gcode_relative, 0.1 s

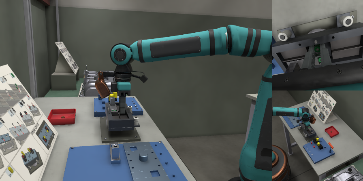R 561 -71 961, 0 0 -100, -26 96 0, 13. Camera 450 753 1241, 7 -97 -23, -100 -8 3

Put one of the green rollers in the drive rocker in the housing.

G91 G1 X0.0 Y0.0 Z0.0 A0.0 B0.0 C0.0 S0.0
